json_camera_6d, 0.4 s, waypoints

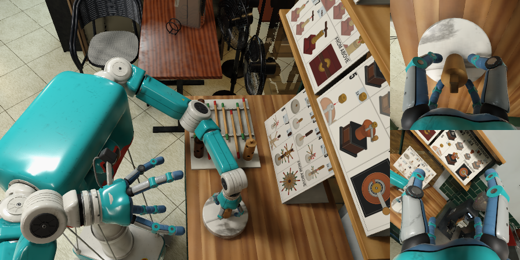R -51 121 618, 91 -9 39, 30 80 -51, 126, tips 0 -73 123, 72 0 123, 0 72 123, -72 0 123. L 119 291 1218, -3 60 80, 56 -65 51, 65, tips 0 39 123, 39 0 123, 0 -39 123, -39 0 123. Base. Camera 2054, 2 -61 -79
{"right": {"position": [-0.051, 0.121, 0.618], "rotation": [0.272, -0.587, -0.762, 0.299, 0.805, -0.513], "gripper": 0.126, "thumb": [0.000, -0.073, 0.123], "index": [0.072, 0.000, 0.123], "middle": [0.000, 0.072, 0.123], "ring": [-0.072, 0.000, 0.123]}, "left": {"position": [0.119, 0.291, 1.218], "rotation": [-0.825, -0.466, 0.320, 0.565, -0.647, 0.512], "gripper": 0.065, "thumb": [0.000, 0.039, 0.123], "index": [0.039, 0.000, 0.123], "middle": [0.000, -0.039, 0.123], "ring": [-0.039, 0.000, 0.123]}, "base": [0.000, 0.000, 0.000]}

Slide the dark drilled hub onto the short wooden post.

{"right": {"position": [-0.051, 0.121, 0.618], "rotation": [0.270, -0.587, -0.763, 0.298, 0.805, -0.513], "gripper": 0.126, "thumb": [0.000, -0.073, 0.123], "index": [0.072, 0.000, 0.123], "middle": [0.000, 0.072, 0.123], "ring": [-0.072, 0.000, 0.123]}, "left": {"position": [0.119, 0.284, 1.207], "rotation": [-0.819, -0.472, 0.326, 0.573, -0.643, 0.509], "gripper": 0.067, "thumb": [0.000, 0.040, 0.123], "index": [0.040, 0.000, 0.123], "middle": [0.000, -0.040, 0.123], "ring": [-0.040, 0.000, 0.123]}, "base": [0.000, 0.000, 0.000]}
